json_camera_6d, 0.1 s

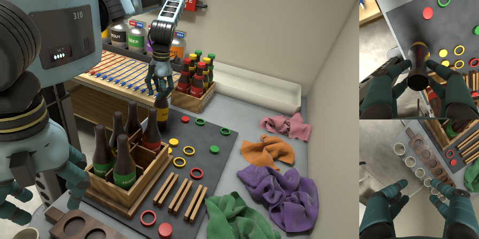R -188 113 317, -11 80 59, 90 -17 40, 43, tips 19 -29 131, 19 30 131, -19 30 131, -19 -29 131. L -78 -101 831, -11 80 59, 71 48 -52, 26, tips 19 20 131, 19 -22 131, -19 -19 131, -19 19 131. Base. Camera 608, 11 -80 -59
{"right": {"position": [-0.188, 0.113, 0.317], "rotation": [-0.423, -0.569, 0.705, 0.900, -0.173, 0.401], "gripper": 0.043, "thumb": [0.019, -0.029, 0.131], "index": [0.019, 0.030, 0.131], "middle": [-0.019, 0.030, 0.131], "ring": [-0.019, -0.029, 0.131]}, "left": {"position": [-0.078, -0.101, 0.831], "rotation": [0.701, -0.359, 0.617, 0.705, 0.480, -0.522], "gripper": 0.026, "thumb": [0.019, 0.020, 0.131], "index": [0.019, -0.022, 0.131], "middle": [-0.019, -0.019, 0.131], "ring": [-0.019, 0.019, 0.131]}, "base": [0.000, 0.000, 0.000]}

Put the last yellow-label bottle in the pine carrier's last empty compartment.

{"right": {"position": [-0.188, 0.113, 0.318], "rotation": [-0.423, -0.570, 0.704, 0.900, -0.173, 0.401], "gripper": 0.043, "thumb": [0.019, -0.029, 0.131], "index": [0.019, 0.030, 0.131], "middle": [-0.019, 0.029, 0.131], "ring": [-0.019, -0.030, 0.131]}, "left": {"position": [-0.078, -0.099, 0.832], "rotation": [0.700, -0.358, 0.618, 0.705, 0.479, -0.523], "gripper": 0.010, "thumb": [0.019, 0.013, 0.128], "index": [0.019, -0.009, 0.127], "middle": [-0.019, -0.007, 0.127], "ring": [-0.019, 0.008, 0.127]}, "base": [0.000, 0.000, 0.000]}
